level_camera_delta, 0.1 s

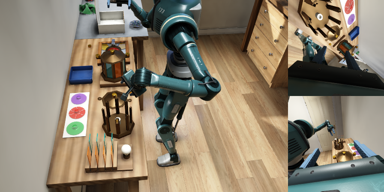R -146 645 1457, 3 7 -100, -100 -8 -3, 110. L -73 777 880, -33 75 58, -59 -64 49, 60. Base. Camera 1033, 0 69 73, 100 0 0

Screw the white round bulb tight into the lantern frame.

R500500500 L496521464500462467500 B500500500
